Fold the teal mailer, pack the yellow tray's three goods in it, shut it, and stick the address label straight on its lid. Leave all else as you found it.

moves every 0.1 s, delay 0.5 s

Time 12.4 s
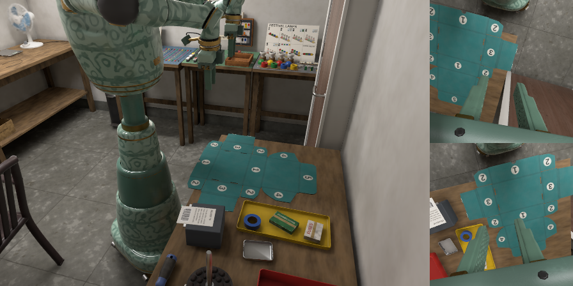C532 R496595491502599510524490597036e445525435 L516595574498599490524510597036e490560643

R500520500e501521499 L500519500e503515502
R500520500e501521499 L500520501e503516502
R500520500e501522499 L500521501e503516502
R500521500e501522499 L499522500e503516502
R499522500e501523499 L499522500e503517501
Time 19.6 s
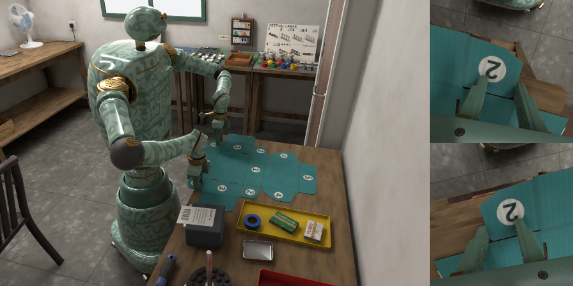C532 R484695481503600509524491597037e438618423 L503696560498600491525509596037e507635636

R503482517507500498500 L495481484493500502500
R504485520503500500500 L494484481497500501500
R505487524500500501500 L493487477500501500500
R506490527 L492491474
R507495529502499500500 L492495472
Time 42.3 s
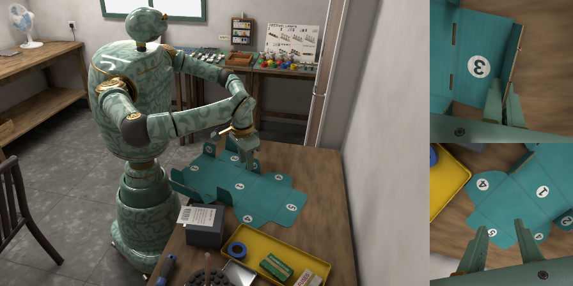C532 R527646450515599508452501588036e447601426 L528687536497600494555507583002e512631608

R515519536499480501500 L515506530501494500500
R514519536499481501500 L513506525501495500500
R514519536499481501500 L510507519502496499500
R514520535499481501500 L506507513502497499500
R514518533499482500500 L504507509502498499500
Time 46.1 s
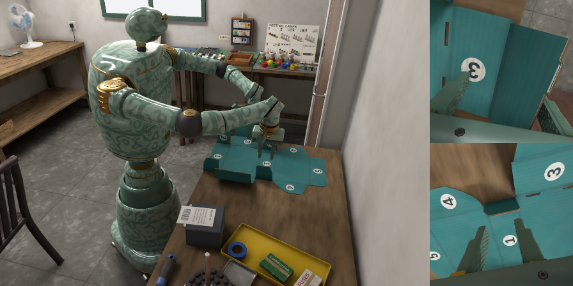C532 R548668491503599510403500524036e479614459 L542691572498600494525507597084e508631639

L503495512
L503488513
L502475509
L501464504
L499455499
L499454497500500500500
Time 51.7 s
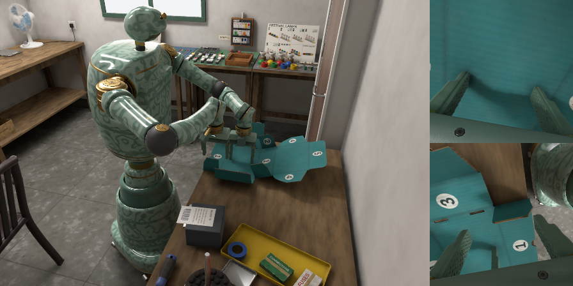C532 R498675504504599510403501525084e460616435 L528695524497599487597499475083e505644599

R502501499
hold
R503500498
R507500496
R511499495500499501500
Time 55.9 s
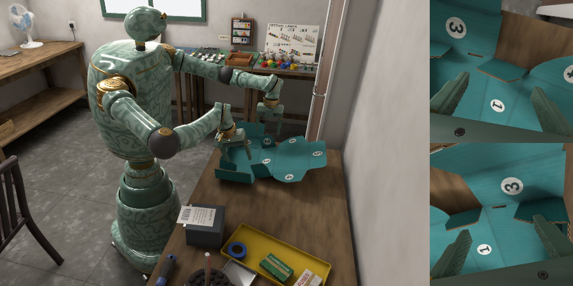C532 R523675498535594502409533526084e462619438 L558673547498599490597500475084e513628607

R500511499 L495510501
L491503502
L484496504
L477492506
L474492506500500501500
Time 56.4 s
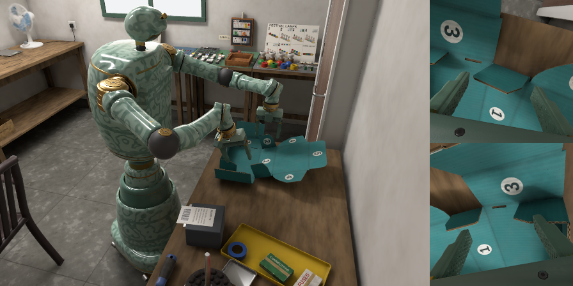C532 R523675498535594502410533527083e462620438 L558679548498600490597500475084e512630607

L473494506
L473499506
L474503505
L484504503
L494503501
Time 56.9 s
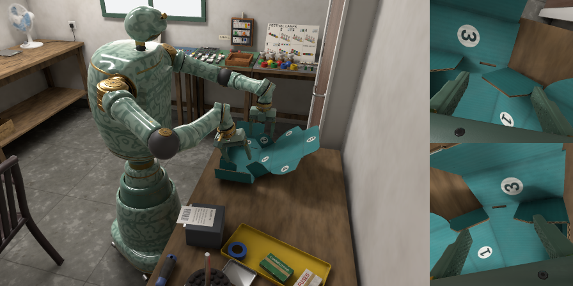C532 R523675498535593502410534526083e462620438 L550678550499599490597499475084e512633614

hold
hold
L497504500501500502500
L494508501501500503500
L492510501501501503500
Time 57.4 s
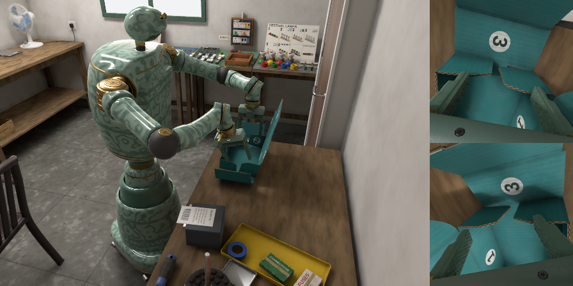C532 R523674498536593502410534526083e462620438 L539677552499599490597499475084e511634623

L493511501501501503500
L496511501501500503500
hold
hold
R500492498499501499491 L501509500501500503496
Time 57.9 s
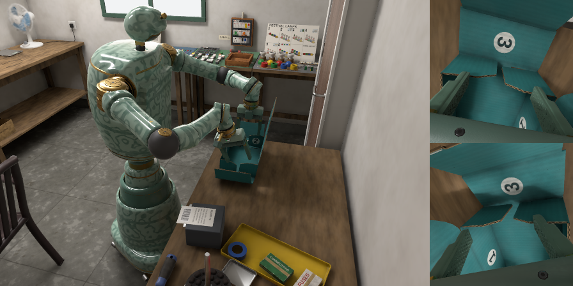C532 R523674498536593502410534527083e462620438 L537678552497599490597500475083e510634623

R498474496500504500500
R489465489505514503500
R478469482510524508500 L500509501
R474478476513530511500
R476485474514532512500
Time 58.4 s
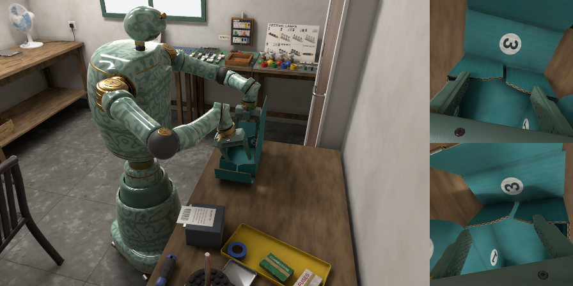C532 R523674497536593502410534527083e462620438 L535679553496599490597501475083e510635624

R482493472515533512500
R489499471515533512500
R496504469515533512500
R500507468515532512500
R502509468516531512500
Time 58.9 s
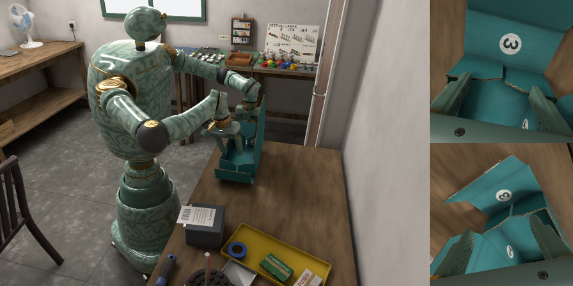C532 R514660489526597505423518561074e456610431 L535679553496599490597501475079e510635624

R503510468516531512500
R505512469516531512500
R508518473517529510500
R512531486518520506500
R516543500517511502500
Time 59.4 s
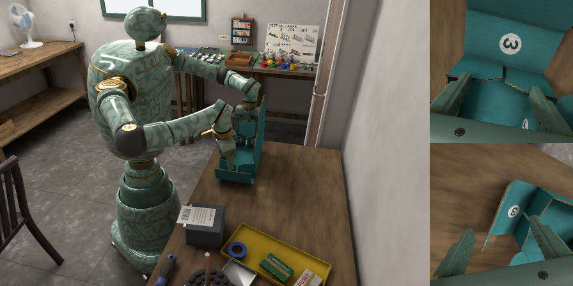C532 R510661473512597521470483594074e443608424 L535679553496599490597501475079e510635624

R514544512514504499500
R509537517510501497500
R504522513
R502508506
hold
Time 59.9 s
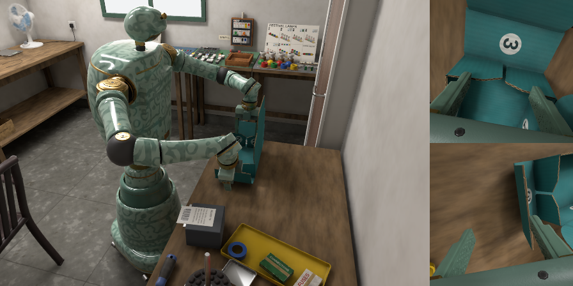C532 R514672461511588547519452586074e437614422 L535679553496599490597501475079e510635624

R501501501500500500500
hold
R501501503501500500500 L501509501501500502503
R502501509503501499500
R504502516504502499500
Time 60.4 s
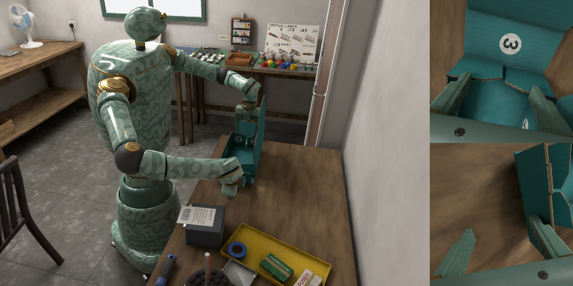C532 R517684466514581557520441579074e440623424 L535679553496599490597501475079e510635624

R505502520503501499500
R505501522
R504499523501500500500
R504497524e509497503
R504495525
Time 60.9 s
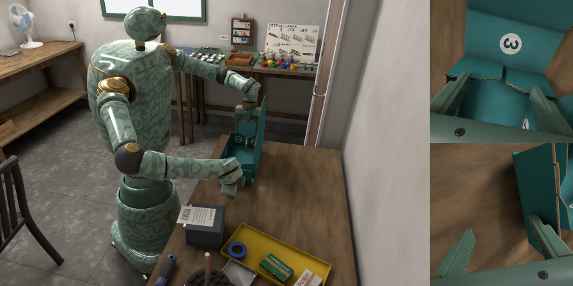C532 R518685468515579559520439577074e440624425 L535679553496599490597501475081e510635624

R505494527
R504495529
R503498525
R502500514
hold
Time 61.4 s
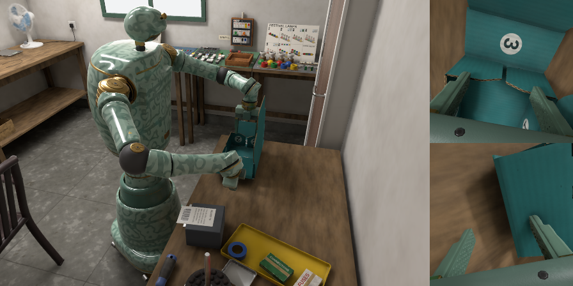C532 R520683480517577561520436575074e443625426 L535679553496599490597502475081e510635624

R500502500
hold
R500502500499499501473
hold
hold
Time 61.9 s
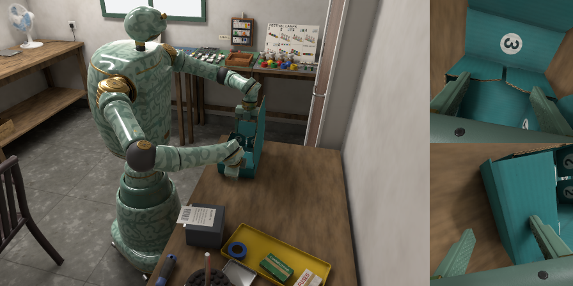C532 R521681490517577561520436574074e447624428 L535679553496599490597502475081e510635624

hold
R501501504499500500500
R502496512498501500500
R503492518497501501500
R505492519495500502500
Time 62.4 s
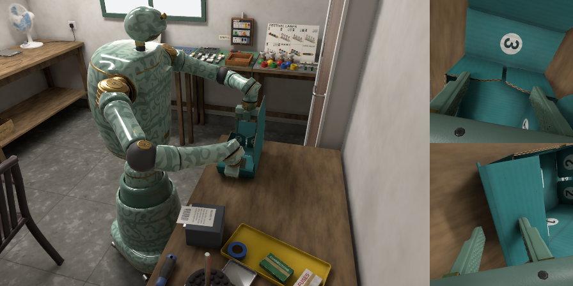C532 R521681490516577561520437575047e447624428 L535679553496599490597502475081e510635624

R506494517492500503500
R506497516489500503500 L502509500
R505499513487500504500
R504503509484500505500
R503505505481500505500
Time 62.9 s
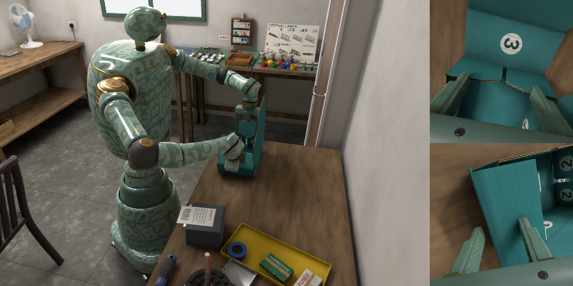C532 R522678496517579559521439576047e449623429 L535679553496599490597502475081e510635624

R502507502479500506500
R502507499477500505500
R503508497474500501500
R504510494475501495500
R506514492483501487500
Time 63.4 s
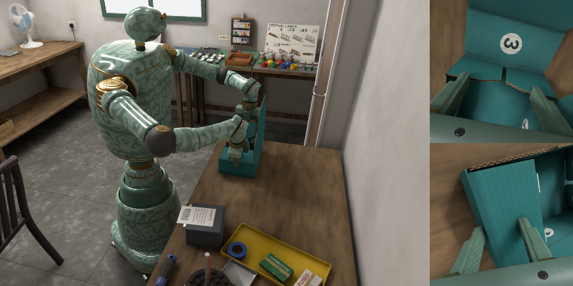C532 R523678502511592539525460588047e460616436 L535679553496599490597502475081e510635624

R508517491491501482500
R508517491494500480500
R508517491494500479500
R508516491494500479500
R506514493495499483500
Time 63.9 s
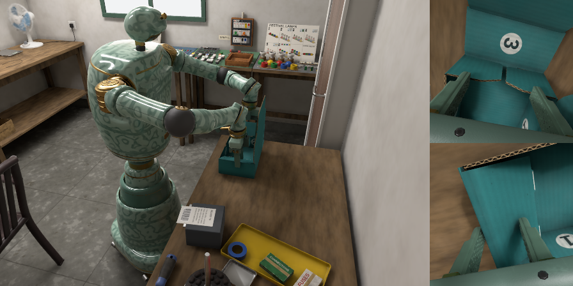C532 R524682502512599498527499596047e473607449 L535679553496599490597502475081e510635624

R504508496497499491500e498507499
R502503498499500497500
hold
hold
R501503499500500499460
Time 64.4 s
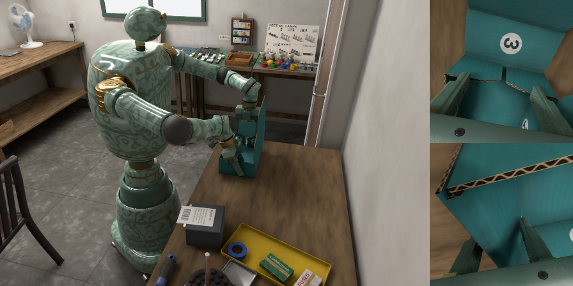C532 R528689498547588487527500596047e471612446 L535679553496599490597502475081e510635624

R501504500499500499460
R501504499499500499460
R501504497499500500490
R501504501498501501493
hold
R502503501499501501489
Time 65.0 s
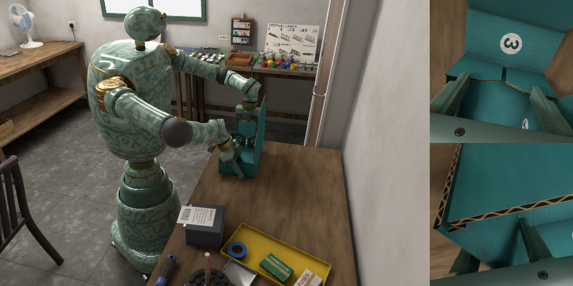C532 R528690497552584486527499596044e470615446 L535679553496599490597502475081e510635624

hold
hold
hold
hold
R501506501499501501508
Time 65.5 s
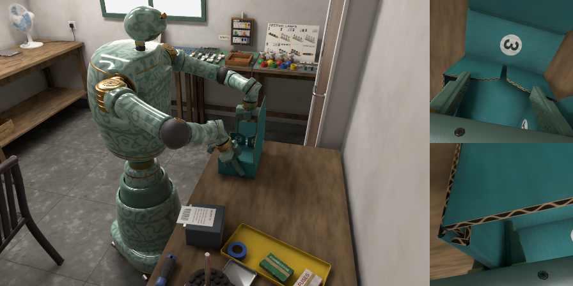C532 R528691497553583486526499596010e470615445 L535679552495599490597502475081e510635624

R501508500
R501511500499501501508
R501513501500501501508
R501514500
R502514500
R502515500
R502516500
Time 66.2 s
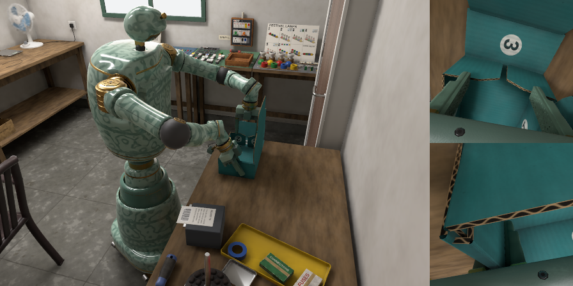C532 R528691497553584486526499597010e470615445 L535679552495599490597502475081e510635624

hold
hold
hold
hold
R503516500
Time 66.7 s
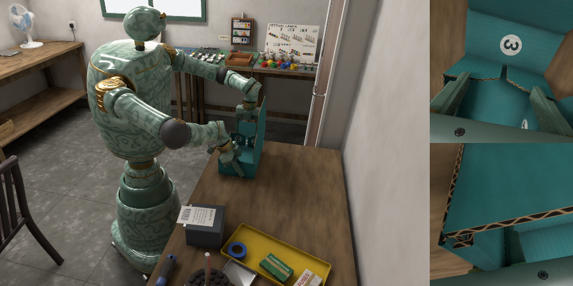C532 R528692497551585487526499597010e470615445 L535679552495599490597502475081e510635624

hold
hold
R503516500498501497500
hold
hold
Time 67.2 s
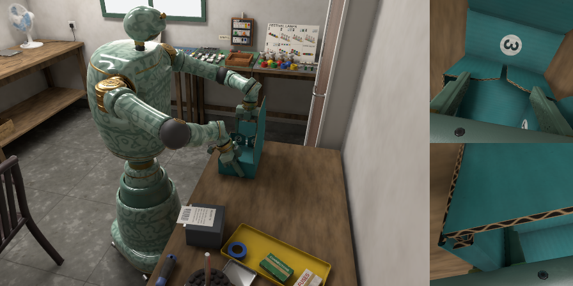C532 R528692497551585487526499597010e470616445 L535679552495599490597502475081e510635624

R503509500498501497490 L499490506501497502460
R503504500 L498473514501492503460
R503503500 L497469529501482503460e501479529
L494478542501472504460
L496488544500467505500
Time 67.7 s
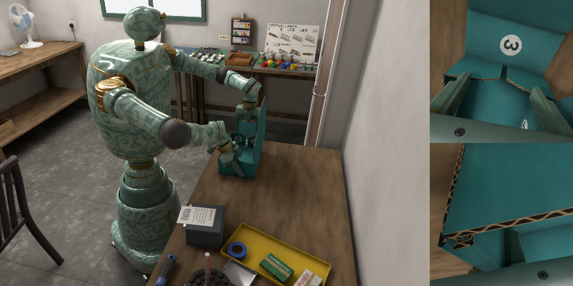C532 R528692497551585487526499597010e470616445 L535679552495599490597502475081e510635623

L502493538500466506500
L508498530500466506500
L512501523500466506500
L515504519500467506500
L517505517499467506500
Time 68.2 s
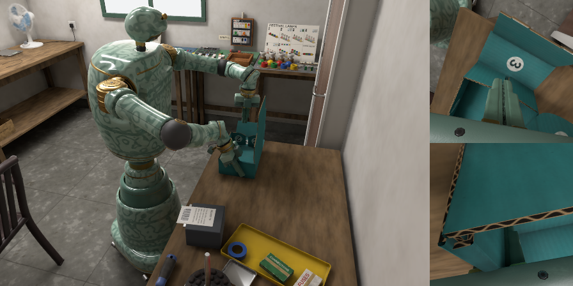C532 R528692497551585487526499597009e470616445 L533668566494599489600507505000e510627635

L519506517499467506500
L519508516499467506500
L519512515498467506500
L519520512496469506500
L515534505493480506500
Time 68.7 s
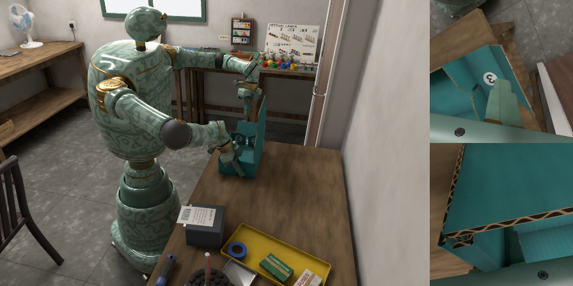C532 R528692497551585487526499597009e470616445 L538668580492598484577517561000e505623649

L510546496490491505500
L503547488488498503500
L499539485488500502500
L497523489
hold
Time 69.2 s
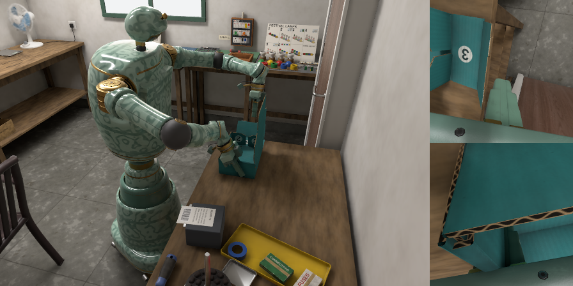C532 R528692497551585487526499597009e470616445 L548675587492596474528527592000e502623654

hold
L500501500499500500500
L500501500
hold
hold
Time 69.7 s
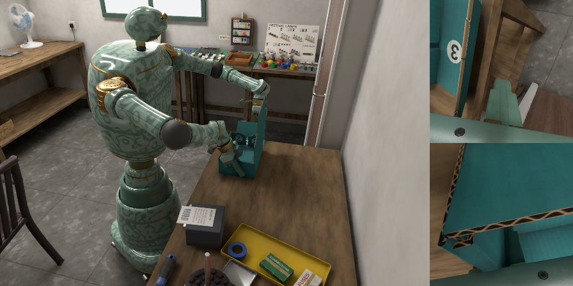C532 R528692497551585487526499596009e470616445 L549693582489590458523543587000e500635651

hold
hold
L499499500
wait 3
L500497488494500502500
L498492477487501503500
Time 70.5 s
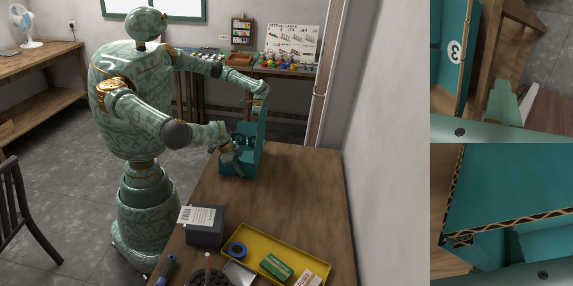C532 R528692497551585487526499596009e470616445 L548694582489590458523544587000e499636651

L495488475486501503500
L493487482488500503500
L494491490493500502500
L497497496
hold
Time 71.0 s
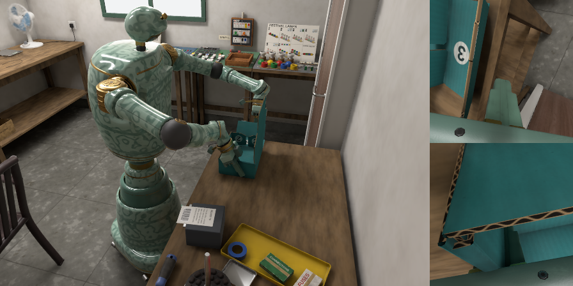C532 R528692497551585487526499596009e470616445 L548692579487587453522549584000e499636651

hold
hold
L496494496499500501540
L491489491498499501540
L489487483498499500540
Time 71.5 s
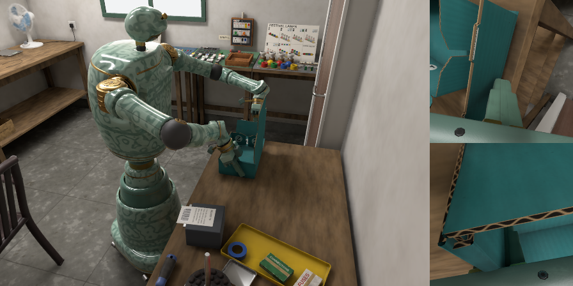C532 R528692497551585487526499597009e470616445 L546688573484579441521561576000e499638650

L488489477499500500535
L488492473
L489495475
L492498484
L497500494
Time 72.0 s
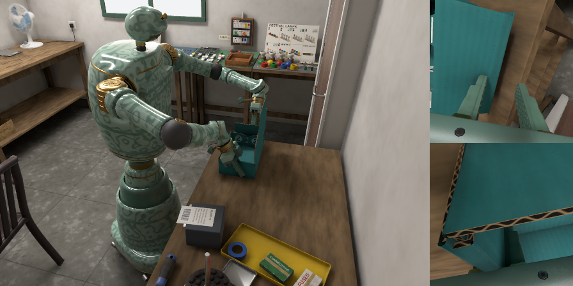C532 R528692497551585487526499597009e470616445 L544685570484578440520562576049e498638651

hold
hold
L500500500500500500473
hold
hold
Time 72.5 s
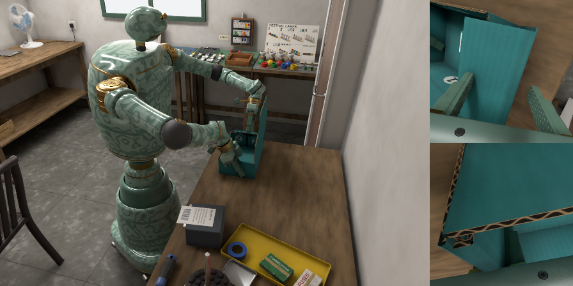C532 R528692497551585487526499596009e470616445 L539682560484578439520563575074e500638648

hold
L500499498
L498495491501500500500
L496491484503500499500
L496491481505500499500
